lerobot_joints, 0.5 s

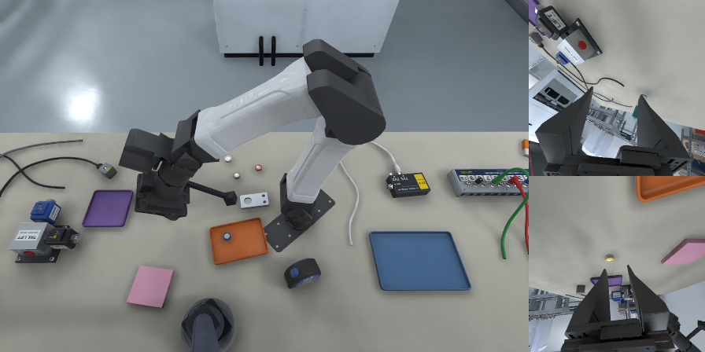R joints 49 -13 135 26 86 -8, 244 -75 50, 28 44 -85, -85 52 -1, 34. L joints -25 -16 123 46 63 -8, 328 346 122, 56 -24 -79, -7 94 -34, 75. Camera -107 -46 632, 42 -36 -84, -65 -76 0
{"right_j1.pos": 49.4, "right_j2.pos": -12.8, "right_j3.pos": 135.3, "right_j4.pos": 26.1, "right_j5.pos": 85.5, "right_j6.pos": -8.3, "right_grip.pos": 45, "left_j1.pos": -25.1, "left_j2.pos": -16.4, "left_j3.pos": 123.2, "left_j4.pos": 46.2, "left_j5.pos": 62.7, "left_j6.pos": -8.2, "left_grip.pos": 100}

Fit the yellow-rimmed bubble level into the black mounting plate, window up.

{"right_j1.pos": 49.1, "right_j2.pos": -7.1, "right_j3.pos": 134.5, "right_j4.pos": 20.5, "right_j5.pos": 90.3, "right_j6.pos": 0.0, "right_grip.pos": 45, "left_j1.pos": -25.1, "left_j2.pos": -16.4, "left_j3.pos": 123.2, "left_j4.pos": 46.2, "left_j5.pos": 62.7, "left_j6.pos": -8.2, "left_grip.pos": 100}
